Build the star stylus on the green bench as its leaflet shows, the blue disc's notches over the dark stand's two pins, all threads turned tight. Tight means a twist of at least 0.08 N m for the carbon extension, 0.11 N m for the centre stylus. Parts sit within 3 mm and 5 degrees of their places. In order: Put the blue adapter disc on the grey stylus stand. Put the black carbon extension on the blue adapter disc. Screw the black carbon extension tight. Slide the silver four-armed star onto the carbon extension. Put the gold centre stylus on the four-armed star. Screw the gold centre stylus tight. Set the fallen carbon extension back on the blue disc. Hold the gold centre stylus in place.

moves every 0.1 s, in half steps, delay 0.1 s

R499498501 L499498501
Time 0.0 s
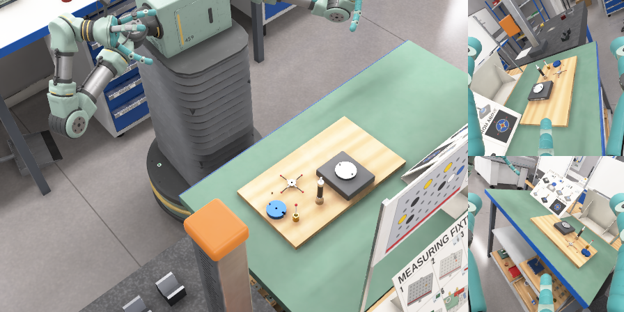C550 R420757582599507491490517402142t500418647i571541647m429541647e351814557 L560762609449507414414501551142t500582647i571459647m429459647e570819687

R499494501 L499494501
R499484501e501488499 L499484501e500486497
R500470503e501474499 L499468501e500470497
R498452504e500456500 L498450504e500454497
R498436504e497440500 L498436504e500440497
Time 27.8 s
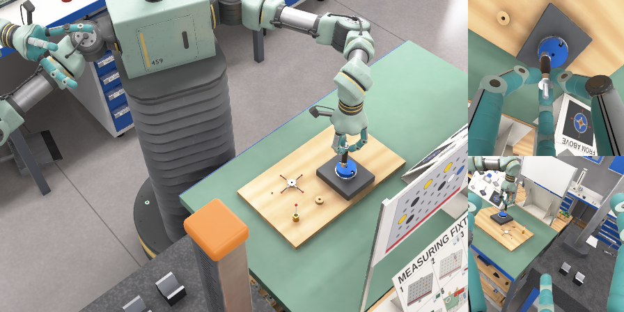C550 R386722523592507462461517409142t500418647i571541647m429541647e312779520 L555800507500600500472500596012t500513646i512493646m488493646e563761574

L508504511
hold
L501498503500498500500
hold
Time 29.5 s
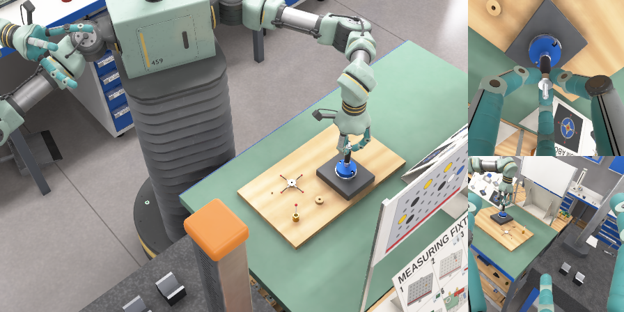C550 R386722523592507462461517409142t500418647i571541647m429541647e312779520 L557804509500600500464500593012t500513646i512492646m488493646e564764577

hold
hold
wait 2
L501500503500508500500t500488494i486509492m515508491
L501500503500524500500t500489495i487508493m514508492
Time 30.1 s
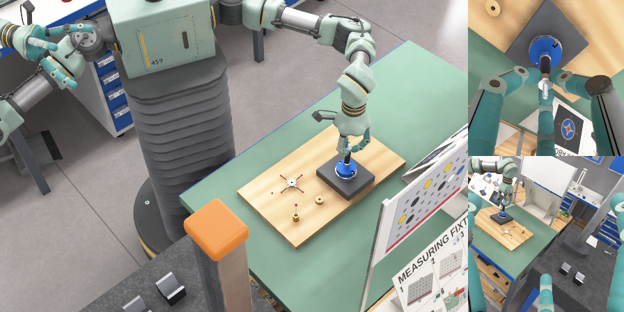C550 R386722523592507462461517409142t500418647i571541647m429541647e312779520 L557805509500600500464500593012t500513646i512492646m488493646e564764577

L501500503500560500500
L501500503500598500500t500490495m513507493
L501500503500628500500i488507493
L501500503500646500500
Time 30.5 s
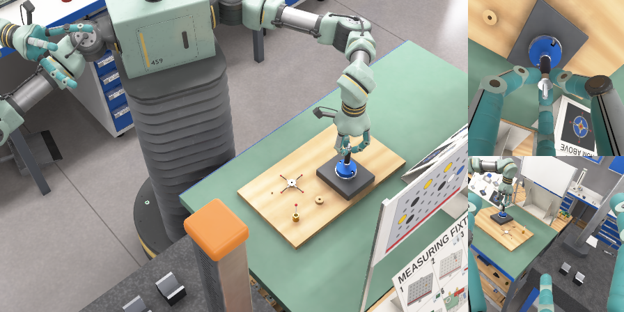C550 R386722523592507462461517409142t500418647i571541647m429541647e312779519 L557805509500600500485500599012t500513646i512492646m488493646e564763577

L501500503500652500500
L499500502500654500500i488507494
L499500502500654500500
L498500503500654500500
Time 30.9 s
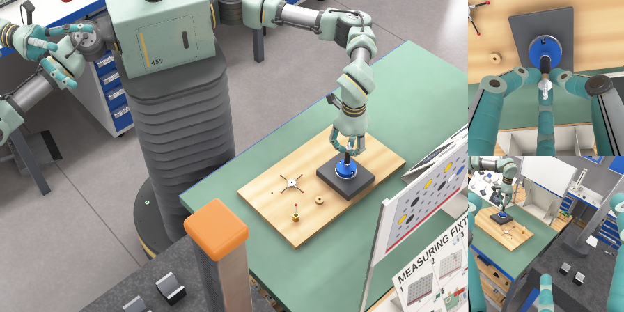C550 R386722523592507462461517409142t500418647i571541647m429541647e312779519 L557805509500600500557500582012t500513646i512492646m487492646e565759578

L498500503500654500500
L500500504500654500500
L500500504500654500500
L500500504500654500500
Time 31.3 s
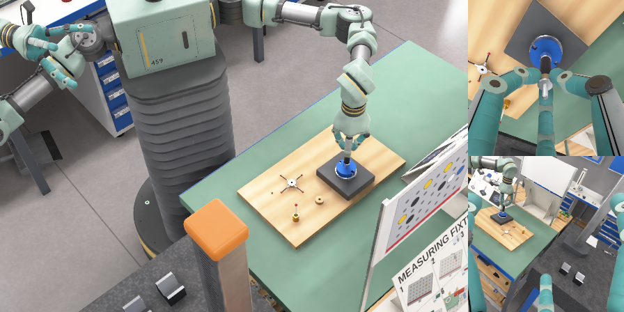C550 R386722523592507462461517409142t500418647i571541647m429541647e312779519 L557805509500600500598500518012t500513646i512492646m487493646e565755579

L498500503500654500500
L499500502500652500500
L499500502502652501500
L501500503500654500500
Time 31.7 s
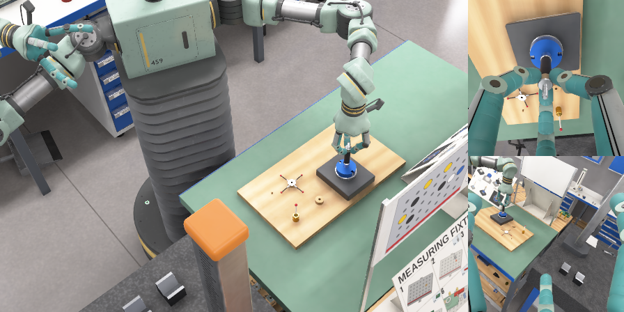C550 R386722523592507462461517409142t500418647i571541647m429541647e312779519 L557805509500600500582500443012t500513646i512492646m487493646e565752580

L500500504500654500500
L500500504500654500500
L500500504500654500500
L500502504500654500500
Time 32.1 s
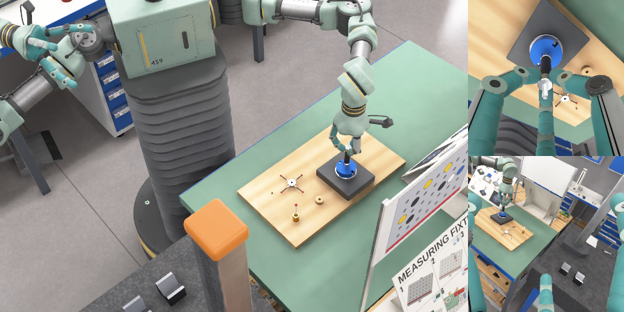C550 R386722523592507462461517409142t500418647i571541647m429541647e312779519 L557805509500600500518500402012t500513646i512492646m487493646e565749580

L501502503500654500500
L501502503500654500500i489508493m513506493
L501500503500654500500
L500500504500654500500
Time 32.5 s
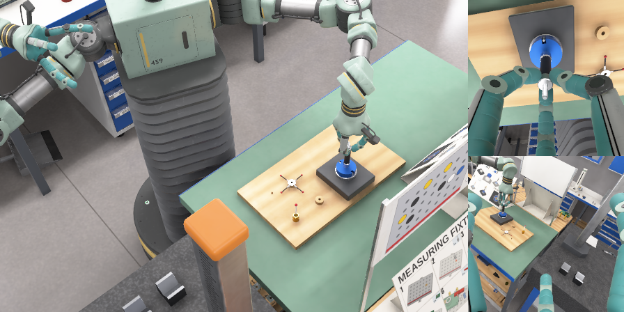C550 R386722523592507462461517409142t500418647i571541647m429541647e312779520 L557805509500600500443500418012t500513646i512492646m487493646e564746580

L500500504500654500500
L501500503500654500500
L501500503500654500500
L501500503500654500500
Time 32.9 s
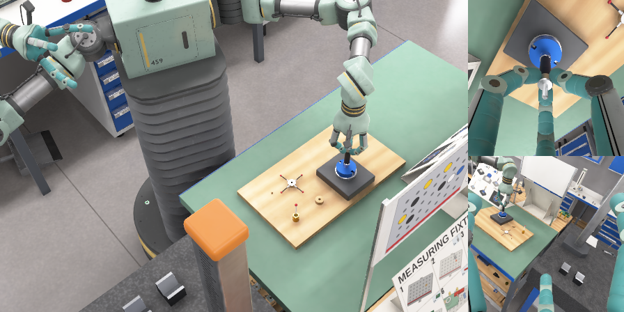C550 R386722523592507462461517409142t500418647i571541647m429541647e312779520 L556805509500600500401500483012t500513646i513493646m488492646e564743580

L501500503500654500500
L501500503500648500500t500493496i491505495m510505495
L501500503500616500500t500498499i497502499m503502499
L501500503500578500500t500501500i501500500m499500500
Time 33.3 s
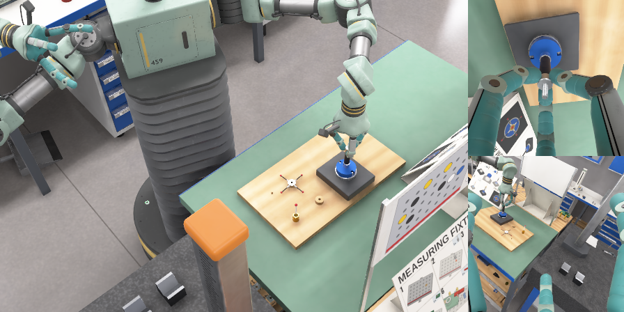C550 R386722523592507462461517409142t500418647i571541647m429541647e312779519 L556805509500600500418500558012t500513646i513492646m488492646e564741580

L501500503500542500500t500502500i502499500m498499500
Lt500503500i503499500m497498500
Lt500504500i503498500m497498500
Lt500508500i506497500m495497500
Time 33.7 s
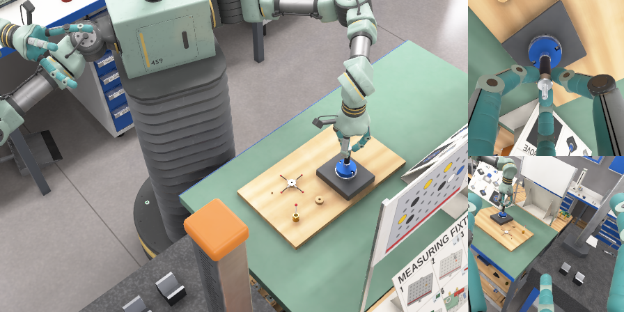C550 R386722523592507462461517409142t500418647i571541647m429541647e312779519 L557806509500600500443500582018t500516646i516491646m485491646e563741580

Lt500506500i504498500
Lt500504500m497498500
Li501499500m498499500
hold
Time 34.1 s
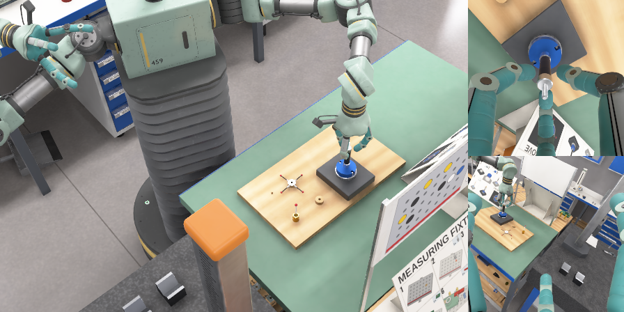C550 R386722523592507462461517409142t500418647i571541647m429541647e312779519 L557806509500600500443500582029t500523646i520489646m481488646e563741580

L499498502500476500500
L499498502500434500500
L501498503500392500500
L501498503500364500500
L501498503500352500500
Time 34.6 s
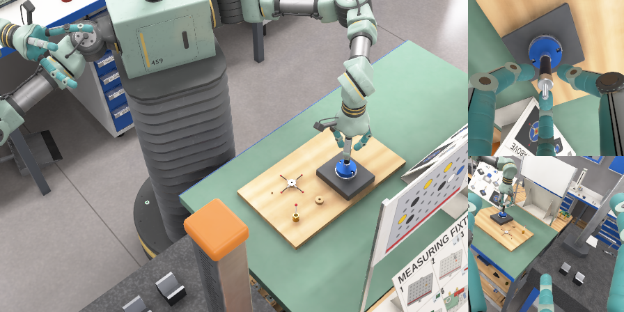C550 R386722523592507462461517409142t500418647i571541647m429541647e312779520 L557806509500600500426500567030t500523646i520488646m480488646e564741580

L501496503500346500500
L499496502500346500500
L498498503500344500500
L498498503500344500500
